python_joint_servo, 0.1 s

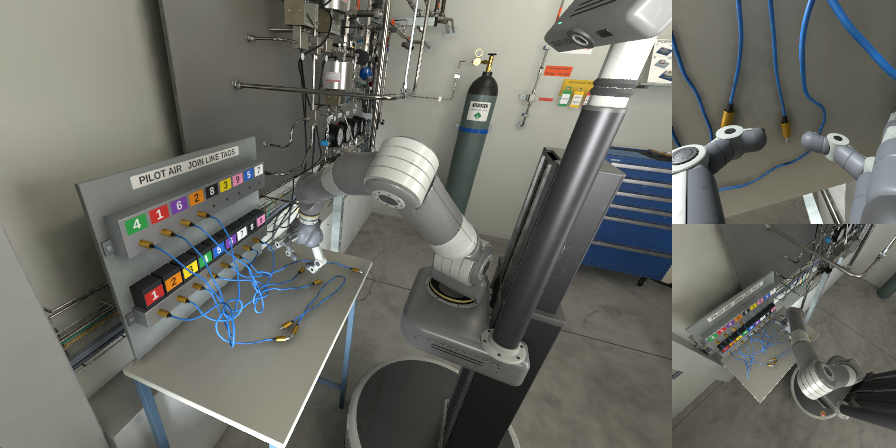R joints -69 47 -83 123 -103 -65 162, 530 23 777, 15 -4 -99, 98 -16 15, 37, tips 0 -31 158, 30 122 160, 0 29 160, -30 123 159. Torso joints 561. Camera 97 750 1353, 36 -82 -45, -90 -43 6
arm.servo_j([-1.200, 0.818, -1.441, 2.146, -1.796, -1.138, 2.824])
arm.gripper.move(0.037)
arm.move_thumb(0.000, -0.031, 0.158)
arm.move_index(0.030, 0.122, 0.160)
arm.move_middle(0.000, 0.029, 0.160)
arm.move_ring(-0.030, 0.123, 0.159)
torso.move(0.561)

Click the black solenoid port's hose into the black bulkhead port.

arm.servo_j([-1.185, 0.833, -1.417, 2.127, -1.783, -1.126, 2.827])
arm.move_index(0.030, 0.126, 0.156)
arm.move_middle(0.000, 0.030, 0.160)
arm.move_ring(-0.030, 0.125, 0.157)
